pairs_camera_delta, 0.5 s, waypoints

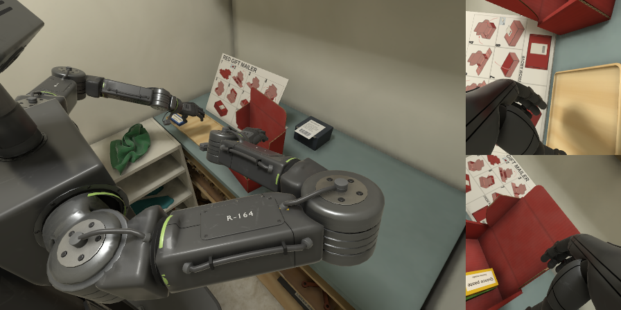R 58 -19 711, 29 48 83, 42 -84 34, 66, tips 13 0 104, 18 79 105, 3 78 106, -11 79 102, -23 80 90. L -178 -160 1056, 1 31 95, -99 14 -4, 58, tips 13 -4 105, 17 -75 105, 3 -75 105, -10 -76 102, -23 -77 91. Base. Camera 1488, -6 -71 -70

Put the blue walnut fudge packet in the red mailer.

R: position x=+0 y=+0 z=+0 thumb thumb_x=+0 thumb_y=+0 thumb_z=+0 index index_x=+0 index_y=+1 index_z=+0 middle middle_x=+0 middle_y=+0 middle_z=+0 ring ring_x=+0 ring_y=+0 ring_z=+0 little little_x=+0 little_y=+0 little_z=+0 | L: position x=-113 y=-53 z=+122 rotation rx=-4.6 ry=-25.3 rz=-24.6 grip=+1 thumb thumb_x=+0 thumb_y=+0 thumb_z=+0 index index_x=+0 index_y=+0 index_z=+0 middle middle_x=+0 middle_y=+1 middle_z=+0 ring ring_x=+0 ring_y=+0 ring_z=+0 little little_x=+0 little_y=+0 little_z=+1 | base forward=+0 left=+0 turn_left=+0.0
